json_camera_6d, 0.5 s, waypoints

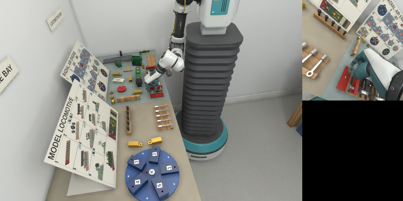R 7 -56 1027, 8 73 68, -99 14 -3, 0, tips 15 37 124, 16 59 125, 7 45 64, -10 42 57, -22 42 51. Base. Camera 1553, -8 -73 -67
{"arm": {"position": [0.007, -0.056, 1.027], "rotation": [0.120, 0.667, -0.736, -0.990, 0.141, -0.034], "gripper": 0.000, "thumb": [0.015, 0.037, 0.124], "index": [0.016, 0.059, 0.125], "middle": [0.007, 0.045, 0.064], "ring": [-0.010, 0.042, 0.057], "little": [-0.022, 0.042, 0.051]}, "base": [0.000, 0.000, 0.000]}

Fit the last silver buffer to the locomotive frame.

{"arm": {"position": [0.008, -0.063, 1.035], "rotation": [0.088, 0.693, -0.715, -0.993, 0.114, -0.012], "gripper": 0.000, "thumb": [0.015, 0.045, 0.121], "index": [0.017, 0.052, 0.123], "middle": [0.006, 0.045, 0.064], "ring": [-0.010, 0.041, 0.057], "little": [-0.021, 0.042, 0.051]}, "base": [0.000, 0.000, 0.000]}
